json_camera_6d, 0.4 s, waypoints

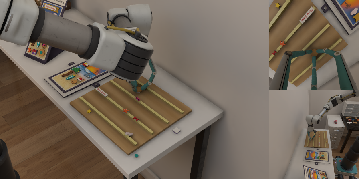R 12 -8 1392, -1 76 65, 54 -54 65, 18, tips 0 -15 198, 14 8 199, -14 8 199. Base. Camera 925, 0 -76 -65
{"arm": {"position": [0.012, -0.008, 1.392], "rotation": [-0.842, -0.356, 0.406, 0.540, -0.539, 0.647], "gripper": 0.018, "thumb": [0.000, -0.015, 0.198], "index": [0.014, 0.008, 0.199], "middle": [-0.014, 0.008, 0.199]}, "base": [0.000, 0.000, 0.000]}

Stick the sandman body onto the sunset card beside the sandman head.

{"arm": {"position": [-0.144, -0.036, 1.394], "rotation": [-0.778, -0.401, 0.484, 0.628, -0.489, 0.605], "gripper": 0.003, "thumb": [0.000, -0.003, 0.194], "index": [-0.004, -0.002, 0.192], "middle": [0.003, -0.001, 0.192]}, "base": [0.000, 0.000, 0.000]}
